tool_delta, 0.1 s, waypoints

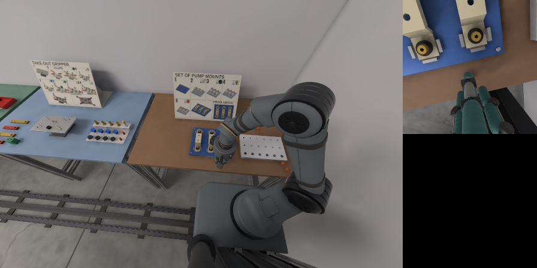R 103 691 288, 0 100 1, 91 0 42, 27. Base. Head 5 56. Camera 1586, 0 83 56, 100 0 0

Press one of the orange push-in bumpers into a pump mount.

R502501516500500501500 E497500
